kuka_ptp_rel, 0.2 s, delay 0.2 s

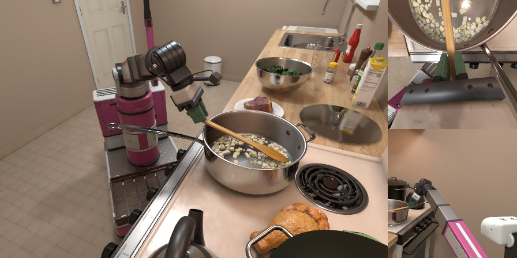R joints -2 112 125 143 21 -93 134, 743 97 139, 28 37 -89, 80 -60 0, 14. Camera 1280 -134 491, -77 30 -56, 37 93 0

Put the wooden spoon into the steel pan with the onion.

PTP_REL {A1 -0.05, A2 -0.06, A3 -0.1, A4 -0.1, A5 -0.02, A6 0.07, A7 0.02}
GRIP(47.5)
